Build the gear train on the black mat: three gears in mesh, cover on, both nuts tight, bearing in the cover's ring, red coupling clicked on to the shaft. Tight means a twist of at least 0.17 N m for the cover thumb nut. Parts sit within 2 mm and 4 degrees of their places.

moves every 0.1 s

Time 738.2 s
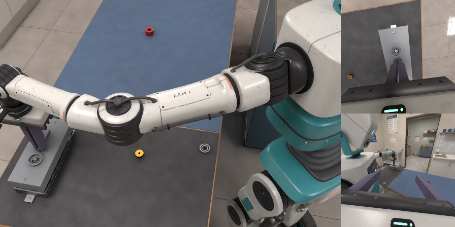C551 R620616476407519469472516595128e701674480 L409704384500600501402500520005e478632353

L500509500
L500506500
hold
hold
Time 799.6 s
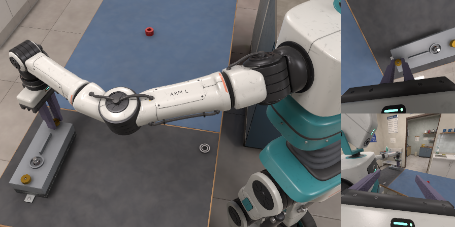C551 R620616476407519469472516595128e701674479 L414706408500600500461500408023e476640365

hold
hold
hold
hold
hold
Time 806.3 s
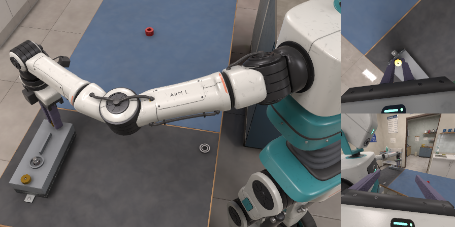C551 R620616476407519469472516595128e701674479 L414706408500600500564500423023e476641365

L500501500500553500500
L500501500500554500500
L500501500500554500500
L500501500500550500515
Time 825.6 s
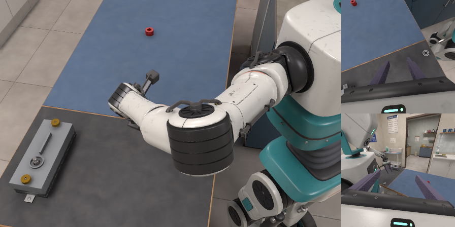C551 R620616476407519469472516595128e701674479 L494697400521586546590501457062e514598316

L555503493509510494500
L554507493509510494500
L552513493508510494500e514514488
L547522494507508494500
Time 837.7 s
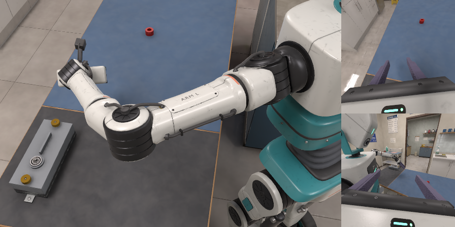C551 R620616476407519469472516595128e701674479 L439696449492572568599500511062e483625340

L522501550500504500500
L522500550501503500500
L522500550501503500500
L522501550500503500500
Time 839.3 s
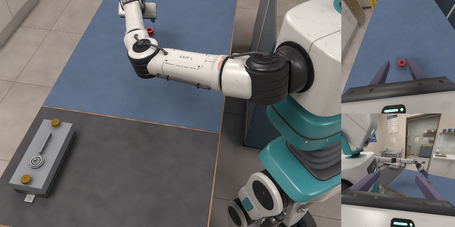C551 R620616476407519469472516595128e701673479 L477703537507572569599499490062e487647415

L510528524
L503524510
L499514501
L499505500
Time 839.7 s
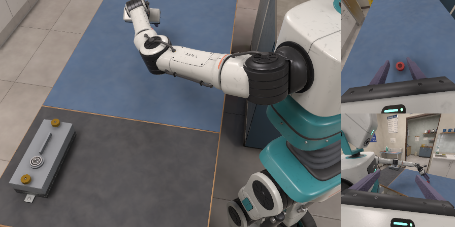C551 R620616476407519469472516595128e701673479 L479711541507572569599500490062e494651423

L499501500500500500500
hold
hold
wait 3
L499499501
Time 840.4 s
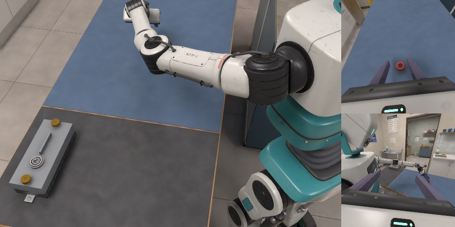C551 R620616476407519469472516595128e701674479 L479711542507572569599500490062e494651423

hold
hold
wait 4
L503505500500500500490
L506511499
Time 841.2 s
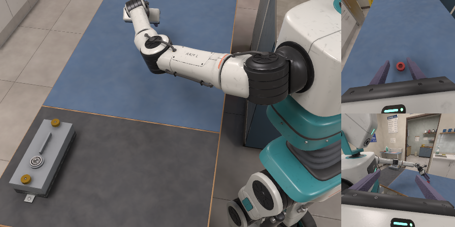C551 R620616476407519469472516595128e701674479 L479712542507572569599500490062e494651424

L505514499
L501513500500500501500
L500512500
L500509500
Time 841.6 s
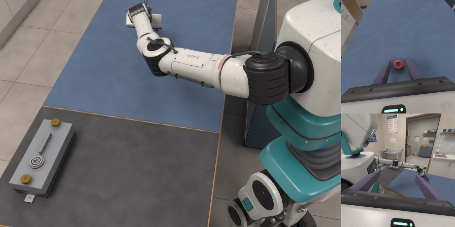C551 R620616476407519469472516595128e701674479 L480717542507572569599500490052e496654424

L499505500
L500502500
hold
L500500500500500500460
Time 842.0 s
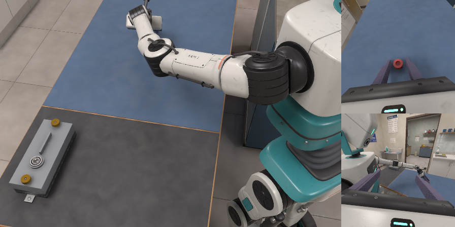C551 R620616476407519469472516595128e701674479 L480719542507572569599500490052e496655424

L500500500500500500460
L500500500500500500460
L500500500500500500460
L500500500500500500490
L500500500500500500490
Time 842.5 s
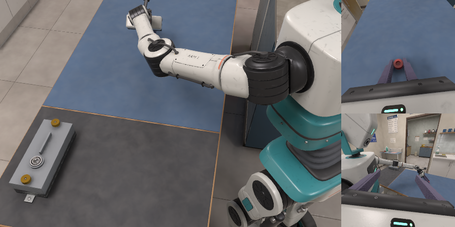C551 R620616476407519469472516595128e701674479 L480719542507572569599500490034e496655424

L500500500500500500490
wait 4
L500493500
L500484499
L497473496500499500500
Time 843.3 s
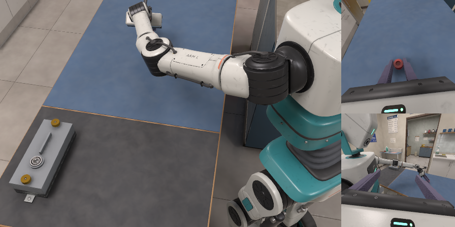C551 R620616476407519469472516595128e701674479 L480714541506572569600501490034e495653423

L496467492500498499500
L496473491500497499500
L497483492500497500500
L498492496
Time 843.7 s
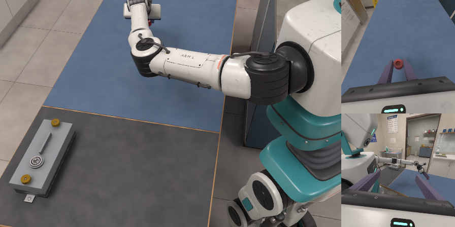C551 R620616476407519469472516595128e701674479 L478704538504572570600500494034e489648417

hold
hold
hold
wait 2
L497494493500498500500
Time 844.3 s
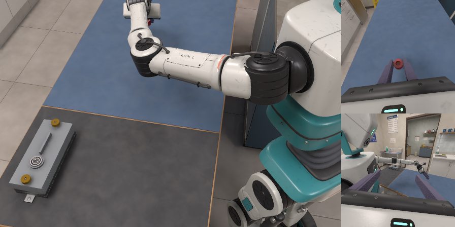C551 R620616476407519469472516595128e701674479 L478704538504572570600500494034e488648417

L492488484500495500500
L485483471500490500500
L480483460500486499500
L477488454500484499500
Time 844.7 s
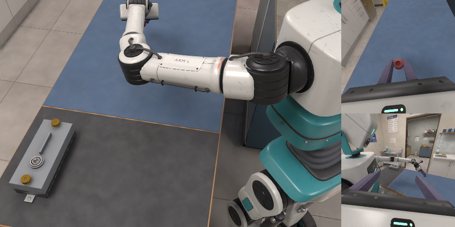C551 R620616476407519469472516595128e701674479 L472697526494571570600500509034e481644404

L476494452500484500500
L476498451499484500500
L476499451499483500500
L475500450499483500500
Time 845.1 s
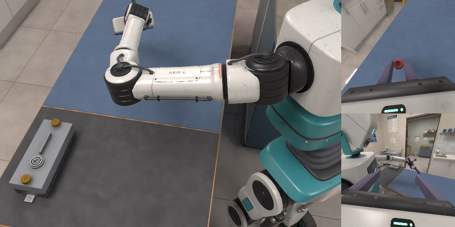C551 R620616476407519469472516595128e701674479 L462695504476571566594500534034e476641385

L475500450500483500500e497492463
L475501450500483499500e499491465
L476500450499483499500e501492467
L476500450499483500500e502491468
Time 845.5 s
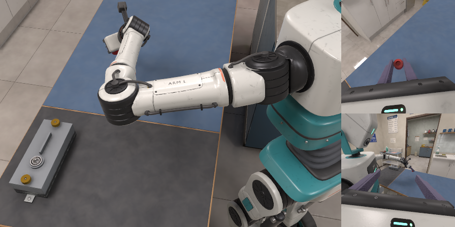C551 R620616476407519469472516595128e700674479 L451695482461572558582500557034e475638368

L476501449499483500500
L476500449500483500500
L477500450500483500500
L477500450499483500500
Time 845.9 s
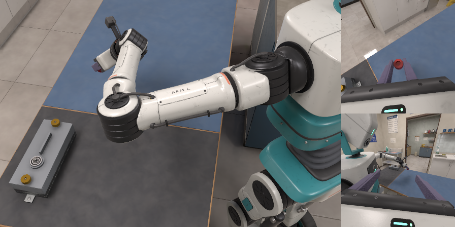C551 R620616476407519469472516595128e701674479 L441695459447571546565500576034e478633355

L477500449499483500500
L477499449500483500500
L478500449500482500500
L478500449499483500500
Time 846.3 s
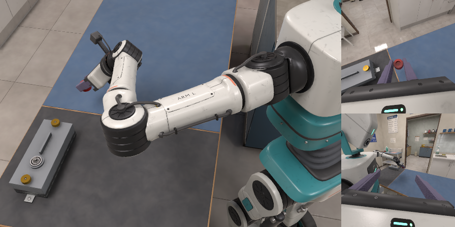C551 R620616476407519469472516595128e701674479 L431695437437572530543499590034e482628344

L478500449499483500500
L478500449500483500500
L478500448500483500500
L479499448499483500500
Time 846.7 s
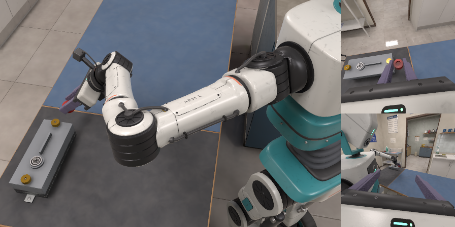C551 R620616476407519469472516595128e701674479 L421695414432572513518500598034e486624336

L479499448499483500500
L479500448500483500500e508496489
L479500449500483500500e507499490
L480499449500483500500
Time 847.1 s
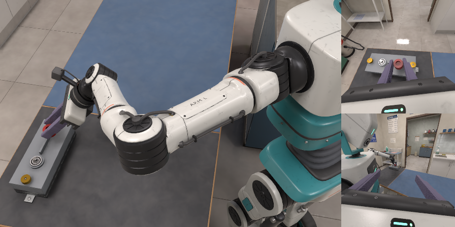C551 R620616476407519469472516595128e701674479 L412695391431572495492500600034e490621330

L481500451499484500500
L486503464499488500500
L492504478500492501500
L497502490
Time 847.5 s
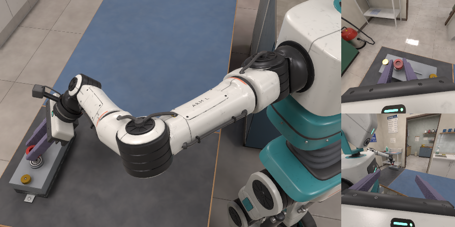C551 R620616476407519469472516595128e701674479 L406696374433572482474500596034e491620329

L499500497
hold
L500500501
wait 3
L501500501
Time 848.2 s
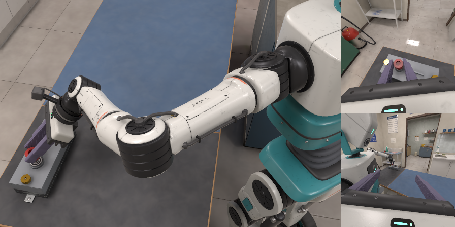C551 R620616476407519469472516595128e701674479 L406696374433571481473500596034e491620329

hold
hold
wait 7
L499500499
hold
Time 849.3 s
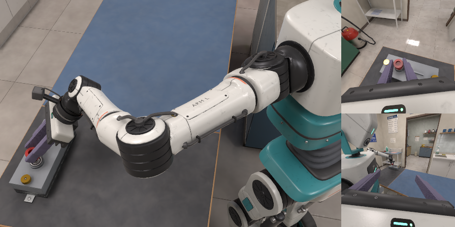C551 R620616476407519469472516595128e701674479 L406696374433572481473500596034e491620329

L500500500
hold
L500500500
L500504500
L499508499499500499500
L499509500
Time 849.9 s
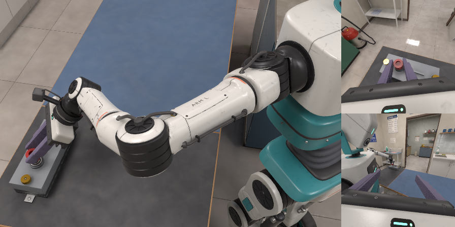C551 R620616476407519469472516595128e701674479 L406697374433572481473501596034e491621329

L500508500
L500507500
L500508500
L500510500
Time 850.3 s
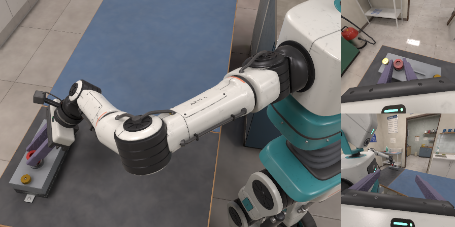C551 R620616476407519469472516595128e701674479 L405700374433571481473501596034e490621330

L500512499
L500513499
L500512499
hold
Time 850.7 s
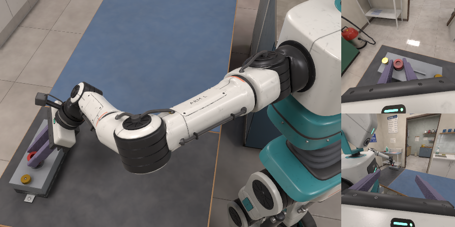C551 R621616476407519469472516595128e700674479 L405701374432571481473500596034e489621331

hold
L500506500
L500502499500500498514
L500501499500500498512
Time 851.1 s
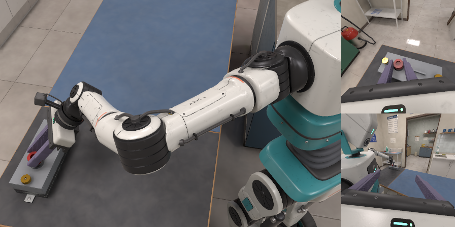C551 R620616476407519469472516595128e700674479 L405701374433572481473501596034e490621331

L500500499500500499500
hold
L500500500
hold
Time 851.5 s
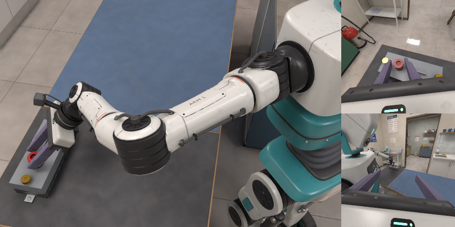C551 R620616476407519469472516595128e701674479 L405701374433572481473501596046e490621331

hold
L500500500
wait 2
L500491500
L501480500500500500524
L508467502
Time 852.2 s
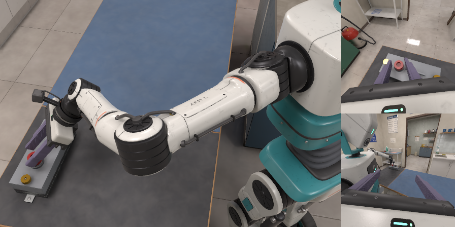C551 R620616476407519469472516595128e701673479 L406697374433572481473501596046e491620329

L515458505
L526459508
L534466509
L530477508
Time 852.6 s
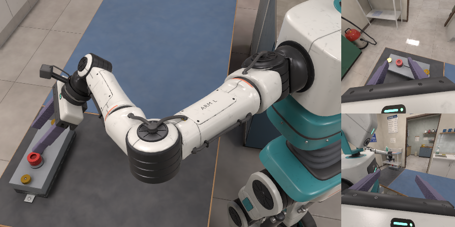C551 R620616476407519469472516595128e701674479 L416680377433572481474501596070e496617324

L522487506e504501496
L511495504e502502497
Le500502499
hold
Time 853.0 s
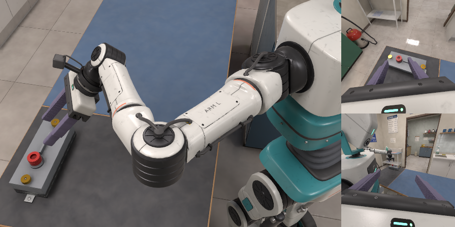C551 R620616476407519469472516595128e701673479 L422676379433572481473501596070e497617323

L500501500
hold
hold
hold
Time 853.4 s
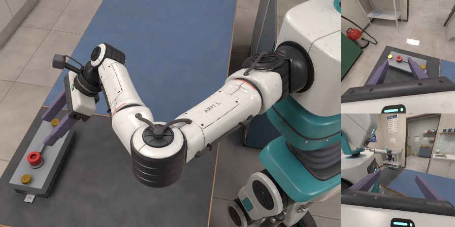C551 R620616476407519469472516595128e701674479 L422676379433572481473501596070e497617323

hold
hold
hold
hold
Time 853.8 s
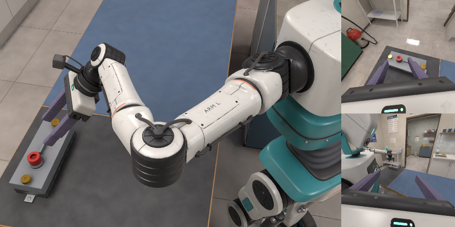C551 R620616476407519469472516595128e701674479 L422676379433572481473501596070e497617323

done
